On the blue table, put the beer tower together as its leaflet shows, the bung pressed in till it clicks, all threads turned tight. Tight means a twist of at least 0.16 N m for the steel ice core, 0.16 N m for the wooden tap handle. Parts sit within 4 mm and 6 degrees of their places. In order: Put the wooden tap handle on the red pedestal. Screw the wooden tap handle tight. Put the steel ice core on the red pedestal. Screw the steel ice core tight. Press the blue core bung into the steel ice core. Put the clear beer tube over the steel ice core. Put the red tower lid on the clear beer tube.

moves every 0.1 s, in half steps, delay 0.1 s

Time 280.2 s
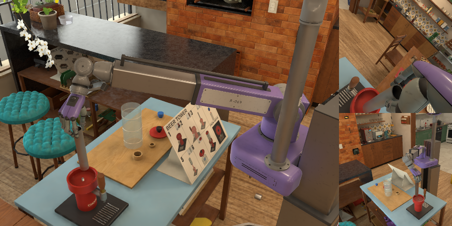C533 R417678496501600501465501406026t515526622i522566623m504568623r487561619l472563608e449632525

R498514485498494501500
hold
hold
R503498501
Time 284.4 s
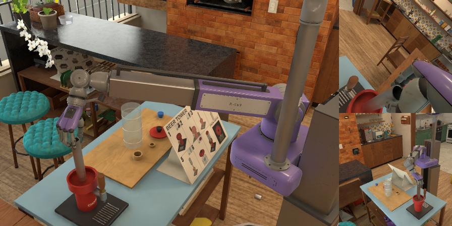C533 R415686493500600500469500405026t514525622i520566623m504567623r487561619l472563608e446640521

R504494502
hold
R506500501
R503504501t503521494i500487497
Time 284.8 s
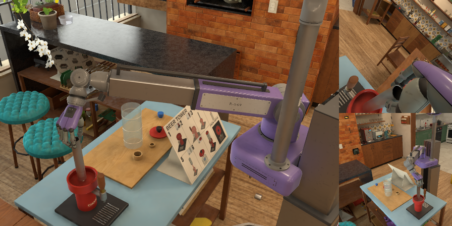C533 R415686493500600500469500405026t514525622i520566623m504567623r487561619l472563608e446639522

R503504501
R503504501
R503504501
R503504501
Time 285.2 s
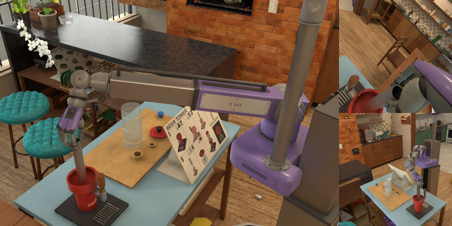C533 R416688493500600500469500405026t515525622i521566623m504567623r487561619l472563608e446641522

R503496501
hold
R501496502
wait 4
R501496502500504500500
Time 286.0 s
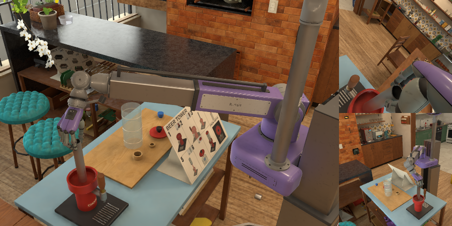C533 R416688493500600500469500405026t515525622i521566623m504567623r487561619l472563608e446641522

R500496504501512502500t500520493m500490496
R500496504501534502500
R501496502500560500500
R501496502500580500500
